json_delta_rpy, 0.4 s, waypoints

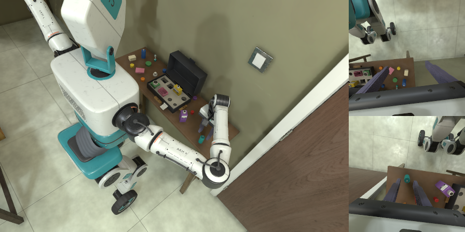R 373 -369 89, 0 0 -100, 5 100 0, 45. L 341 389 262, 0 0 -100, 0 100 0, 128. Base. Camera -204 -559 980, 48 33 -81, 71 -69 14

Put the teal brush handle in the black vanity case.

{"right": {"position": {"x": 0.3, "y": 0.0, "z": -43.3}}}
